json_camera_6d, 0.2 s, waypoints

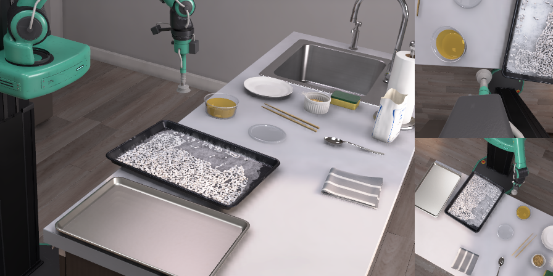R -75 -149 1938, 0 88 47, -31 45 -84, 40. Camera 886, 9 -88 -47
{"arm": {"position": [-0.075, -0.149, 1.938], "rotation": [0.950, 0.152, -0.274, -0.314, 0.447, -0.838], "gripper": 0.040}}

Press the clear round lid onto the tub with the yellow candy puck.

{"arm": {"position": [-0.024, -0.140, 1.928], "rotation": [0.968, 0.071, -0.241, -0.246, 0.467, -0.849], "gripper": 0.040}}
